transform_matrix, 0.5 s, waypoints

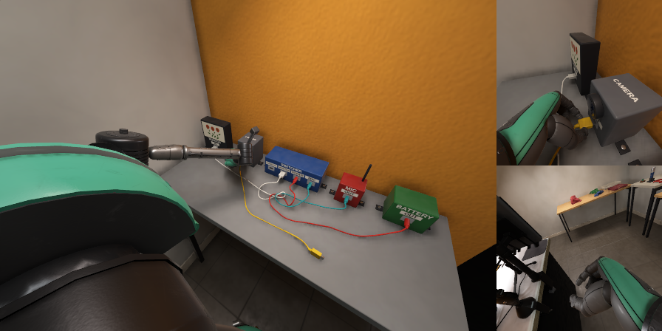R 611 -402 240, 77 -13 -63, -28 -95 -15, 10, tips 15 29 124, 15 65 125, 7 44 74, -10 40 66, -21 39 60. L 521 533 47, 56 11 -82, 20 -98 1, 7, tips 16 -32 124, 15 -63 126, 7 -45 63, -10 -43 56, -22 -42 50. Base. Head 43 38. Camera 85 59 553, 55 54 -64, 69 -73 -3
right matrix: 0.575 -0.283 0.767 0.611 -0.290 -0.948 -0.133 -0.402 0.765 -0.146 -0.627 0.240; gripper: 0.010; thumb: 0.015 0.029 0.124; index: 0.015 0.065 0.125; middle: 0.007 0.044 0.074; ring: -0.010 0.040 0.066; little: -0.021 0.039 0.060
left matrix: 0.806 0.201 0.557 0.521 0.171 -0.979 0.107 0.533 0.567 0.009 -0.824 0.047; gripper: 0.007; thumb: 0.016 -0.032 0.124; index: 0.015 -0.063 0.126; middle: 0.007 -0.045 0.063; ring: -0.010 -0.043 0.056; little: -0.022 -0.042 0.050
base: 0.000 0.000 0.000
head: 0.756 0.655

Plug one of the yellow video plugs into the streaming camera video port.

right thumb: 0.016 0.029 0.124; index: 0.015 0.064 0.125
left matrix: 0.806 0.201 0.557 0.523 0.171 -0.979 0.107 0.534 0.567 0.009 -0.823 0.046; gripper: 0.000; thumb: 0.017 -0.043 0.121; index: 0.017 -0.052 0.122
